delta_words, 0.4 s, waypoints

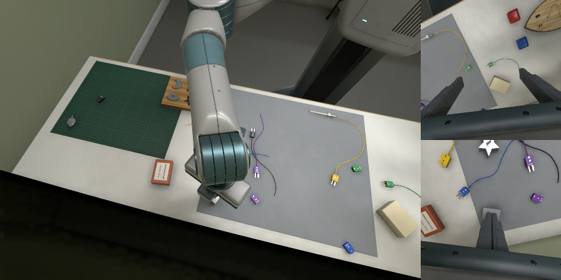R 24 544 103, 0 100 0, 81 0 -59, 0. L 540 389 142, 0 100 0, 88 0 -48, 128. Base. Camera 1359, 2 91 42, 100 -3 0

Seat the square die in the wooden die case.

R right 1 up 30 close 1 L right 0 tipaway 0
